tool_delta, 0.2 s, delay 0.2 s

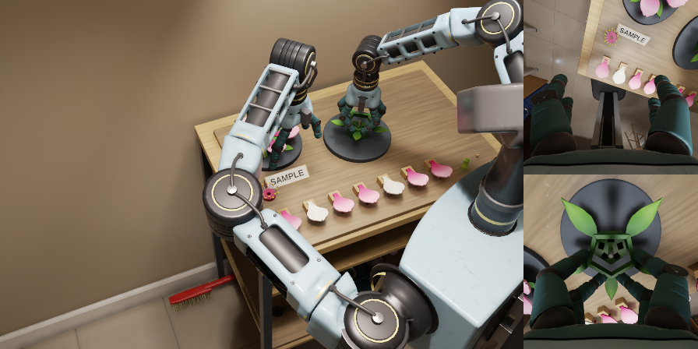R 235 1046 1051, 0 100 0, 97 0 -23, 56, tips 19 -35 131, 19 37 131, -19 15 130, -19 -13 130. L 47 876 823, 0 100 0, 74 0 67, 112, tips 19 66 131, 19 -66 131, -19 -66 131, -19 66 131. Base. Camera 1132, -1 76 65, 100 1 0

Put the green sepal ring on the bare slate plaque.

R501499522500500500485t500510498i501482497m501488496r501510497 L500500500 B500500500
